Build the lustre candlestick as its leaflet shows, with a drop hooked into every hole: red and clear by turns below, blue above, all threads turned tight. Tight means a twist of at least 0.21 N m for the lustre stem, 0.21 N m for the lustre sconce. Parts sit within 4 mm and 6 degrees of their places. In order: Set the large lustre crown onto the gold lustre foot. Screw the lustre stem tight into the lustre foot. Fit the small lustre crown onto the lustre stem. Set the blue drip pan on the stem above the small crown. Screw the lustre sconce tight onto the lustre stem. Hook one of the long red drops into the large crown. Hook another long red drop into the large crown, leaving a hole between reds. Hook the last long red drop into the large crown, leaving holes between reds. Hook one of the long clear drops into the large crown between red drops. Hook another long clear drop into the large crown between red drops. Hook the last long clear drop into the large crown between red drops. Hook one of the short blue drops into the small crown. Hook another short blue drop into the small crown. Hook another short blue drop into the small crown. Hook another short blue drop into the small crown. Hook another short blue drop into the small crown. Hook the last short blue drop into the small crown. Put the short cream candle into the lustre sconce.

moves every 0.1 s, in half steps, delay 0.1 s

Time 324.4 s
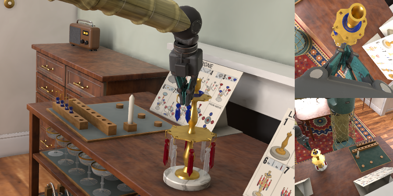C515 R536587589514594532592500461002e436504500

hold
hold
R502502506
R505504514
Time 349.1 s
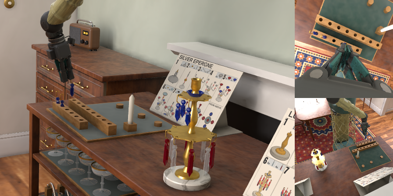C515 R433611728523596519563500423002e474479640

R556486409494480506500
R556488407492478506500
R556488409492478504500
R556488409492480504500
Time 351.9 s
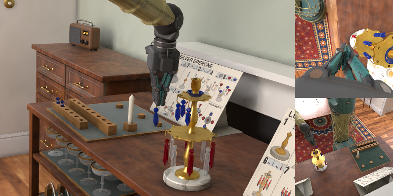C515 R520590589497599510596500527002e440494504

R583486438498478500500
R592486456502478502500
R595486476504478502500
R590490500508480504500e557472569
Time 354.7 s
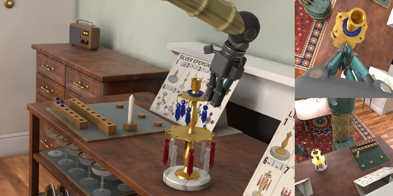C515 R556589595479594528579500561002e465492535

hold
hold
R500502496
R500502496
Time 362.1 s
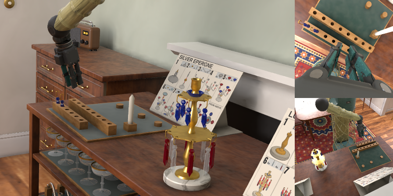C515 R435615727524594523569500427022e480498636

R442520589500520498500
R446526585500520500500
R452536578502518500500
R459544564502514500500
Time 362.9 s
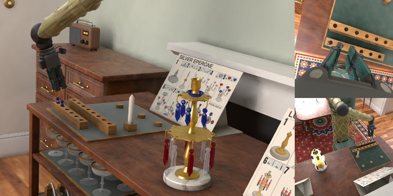C515 R418629756529594517551500414022e468515669

R498510500
hold
hold
hold
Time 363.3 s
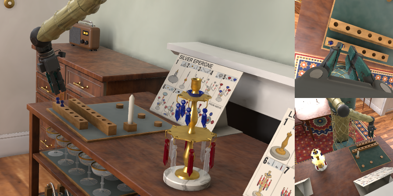C515 R417631756529594517551500414022e468515669

hold
hold
R500504498
R502506498
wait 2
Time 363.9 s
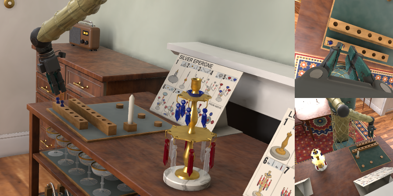C515 R418631756529594517551500414022e468516669

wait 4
R492514502
R484526503
R486528503
R496522500
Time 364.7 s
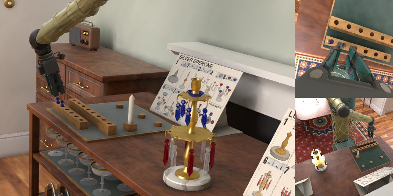C515 R416635756529594517551500414022e467519671

R500514498
hold
R498502500
R498502500502500500478
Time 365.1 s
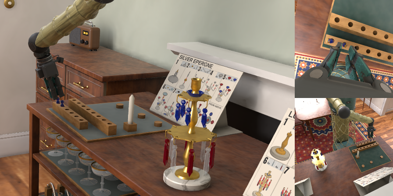C515 R416637756529594517551500414022e467520671

hold
R500502500500500500500
hold
hold
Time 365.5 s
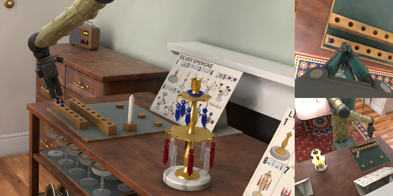C515 R415637756529594518551500414002e467520671

hold
R500492500
R500478500
R502458498
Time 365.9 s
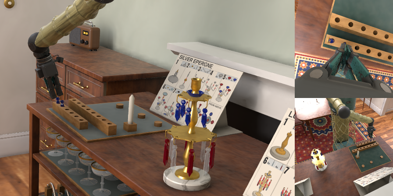C515 R415635756529594518551500414002e467518671

R506438496500504500500
R515424487500508500500
R529422477498514500500
R544432464498522500500
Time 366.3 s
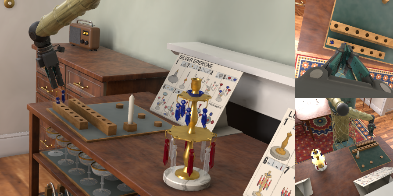C515 R418621754530594517547501412002e470507665

R562448453500530500500
R575466442500538500500e533472424
R583476434498542500500e530480422
R585482430498542500500e528482421
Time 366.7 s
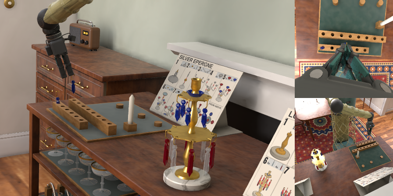C515 R432610743533594509525501403002e476501649

R587484430498544498500
R587486432498544498500
R585486432498544500500
R585486432500544500500
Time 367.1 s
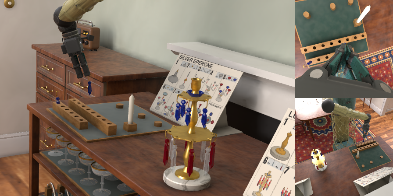C515 R450606728534594498493500400002e481498632

R587486430500544498500
R587484430498542498500e512490421
R585484432498542500500
R583486432500544500500
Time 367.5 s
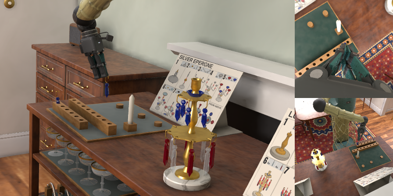C515 R469602712531594487461500408002e484497614

R585486432498544500500
R585484432498542500500
R585484432500542498500
R585484432500544498500e497494438
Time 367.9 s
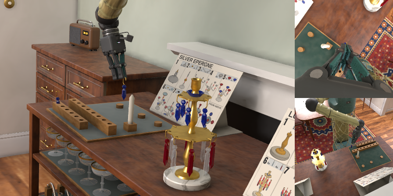C515 R488599697525594478433500426002e485496599

R583484432498544500500e497500440
R583486432498542500500e497500444
R585486432498542498500e496498448
R585486434500542498500
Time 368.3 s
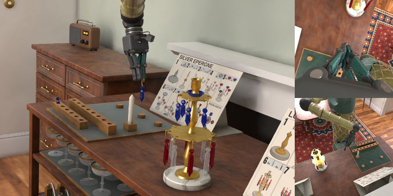C515 R507595681516594470412500452002e484497587

R583484434500542500500
R583484432498542500500
R583484432498542498500
R583484434498542498500
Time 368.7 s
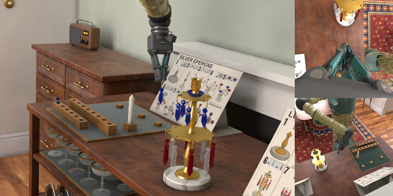C515 R525591666505594467402499482002e483497579

R583482434500542498500e497506476
R583484432500542498500e497508478
R579488430500542498500e497504484
R567490427498538498500e497506482
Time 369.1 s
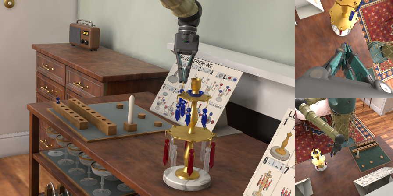C515 R544587651494594467401499515002e482499575

R553494427498530498500
R531500434500522500500
R513504443500514500500
R502504460498508498500
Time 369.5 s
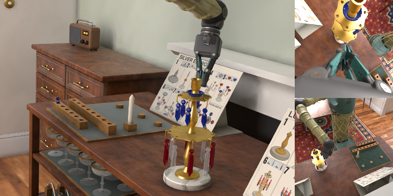C515 R553586636487594469407499536002e481501569

R497504478
hold
hold
hold
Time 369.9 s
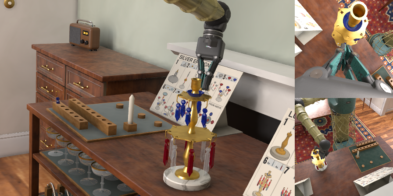C515 R553587631487594468407500538002e481501566

hold
hold
R498500500
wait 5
R498500502
hold
hold
hold
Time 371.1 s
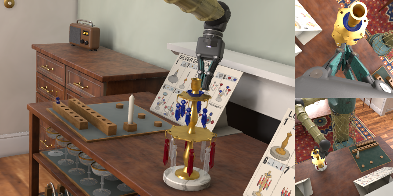C515 R553587631487594468407500538002e481501566

R496500494
R491500486
R491502482
R491506484
R494508492
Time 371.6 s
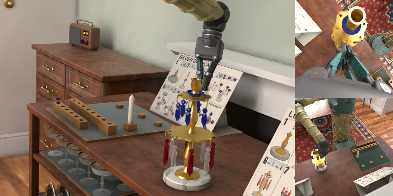C515 R552587628487594468407500538002e479500563

R498510498
hold
hold
hold
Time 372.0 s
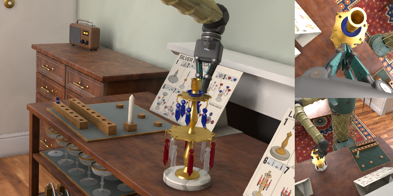C515 R552589627487594468407500538002e479501563

R498502502500502500516
R498502502
hold
hold
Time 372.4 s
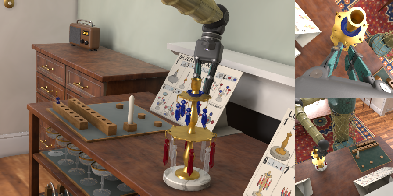C515 R552589627487594468408500539022e479501563

hold
hold
hold
R500500502
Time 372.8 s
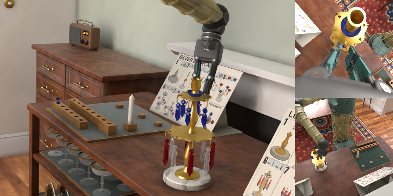C515 R552589627487594468408500538022e479501563

R502496508
R503490518500498500500
R502484536500496500500
R496480552500492500500
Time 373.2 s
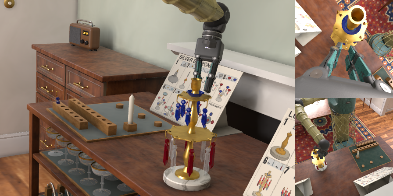C515 R552587631487594468407500537022e480500566

R479484567500484500500
R461492574500476500500
R443502575500468500500e503490520
R431512571500464500500
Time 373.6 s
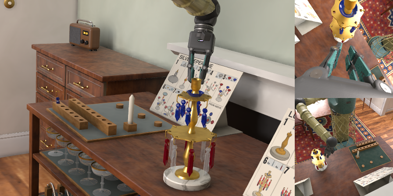C515 R545585646493594466402500520022e482498572

R423520572500462500500
R421520572500462500500
R419522570500462500500
R419522570502462502500e505496524
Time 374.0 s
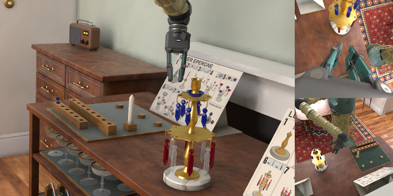C515 R528589662504594465400501491022e482496578

R421522570502462502500e505500530
R423522568500462502500e506498536
R421522570500462500500
R421520570502462500500
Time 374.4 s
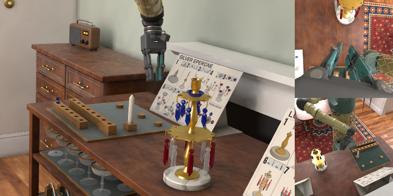C515 R511593677513594468407500463022e484496586

R419522570500462502500
R419522570500462502500
R421522570500462500500e503502554
R423522570502462500500
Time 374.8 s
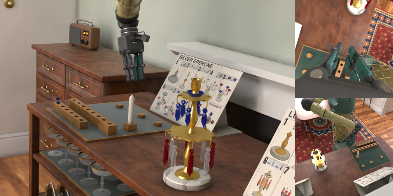C515 R494598693522594473422500437022e485496599

R421522570502460502500
R419520570500460502500
R419522570500462500500
R421522570502462500500
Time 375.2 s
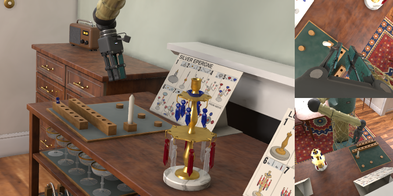C515 R477602708529594480444500417022e484497614

R421522570502462500500e493508568
R421522570500462500500e491512568
R421522570500462502500e487508571
R421522570500460502500e483506573
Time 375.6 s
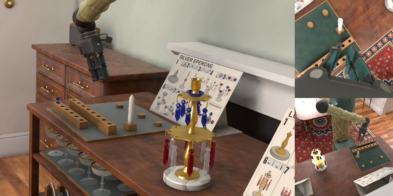C515 R460607724533594489470500405022e482500631

R419522570502460500500
R421522570502462500500
R421522570502462500500
R421522570502462500500
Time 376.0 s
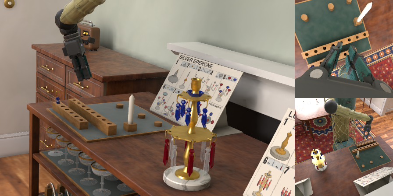C515 R442611739535594500500500400022e477503648

R419522570500462500500
R419522570500460502500
R421526568502460502500
R425530566502464500500
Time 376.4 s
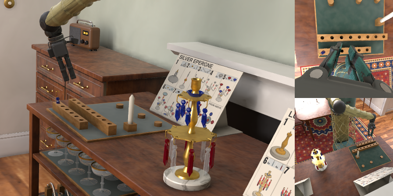C515 R425616755533594510529500404022e470506665

R433538559502468500500
R442546551502472500500
R460548536500480500500
R475548521500486502500
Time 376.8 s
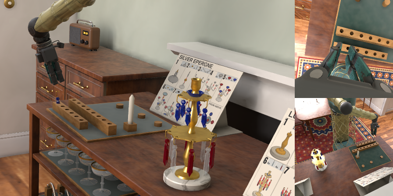C515 R412625766531594516548499412022e462513677

R488538509
R496524502502498500500
hold
R500504500
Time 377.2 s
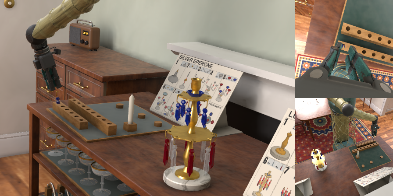C515 R411631767530594517551500414022e461517679

hold
hold
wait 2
R500502498
hold
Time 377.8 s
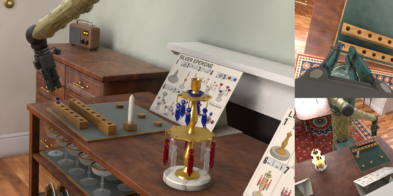C515 R411631767530594517551500414022e461517679

hold
hold
R494518500
R490532500
R492536498
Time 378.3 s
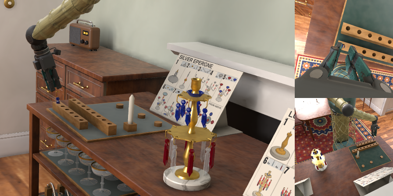C515 R410633767530594517551500414022e461519680

R496528498
R498516498
R498506500
hold
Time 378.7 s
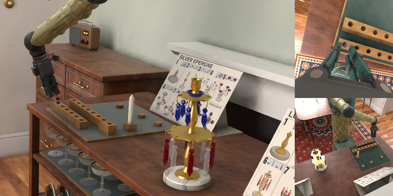C515 R409638767530594517551500414022e460522681

R500502500500500500478
hold
hold
hold
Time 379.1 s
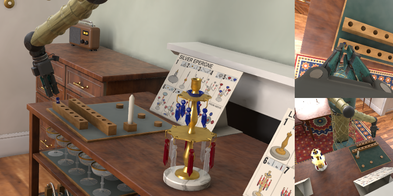C515 R409638766530594517551500414002e460522681

hold
hold
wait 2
R500492500
R500478500
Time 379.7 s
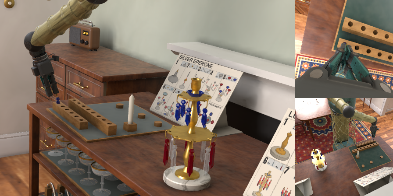C515 R409637767530594517551500414002e460521680

R502456500500498500500
R504438496
R515426487500494500500
R527422479500488500500
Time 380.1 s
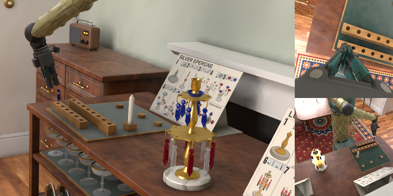C515 R411624765529594518553500415002e463512677

R544434466500482500500
R560450451498474502500
R573466443498468502500e551456396
R581478436500466500500
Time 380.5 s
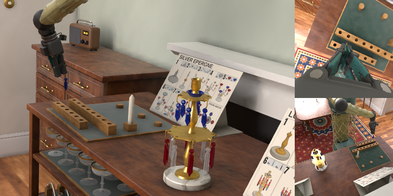C515 R423612756525594523568500427002e472500659

R585486432500464500500
R583488432500464500500
R583488432500464500500
R583490432500462500500
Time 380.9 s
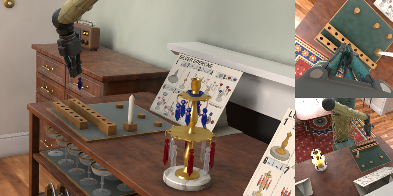C515 R441608741518594530585500448002e480494633

R587488432500462500500
R585488432498464500500e511472387
R583488434498464500500
R583490432500464500500
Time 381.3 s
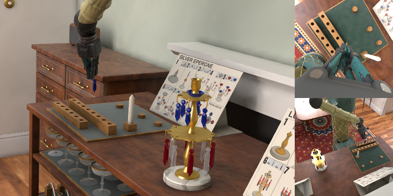C515 R460605725509594533597500474002e483489609

R585488432500464500500
R585488432500462500500e495500398
R585488434500462500500e495514400
R585490432500464500500e494522404
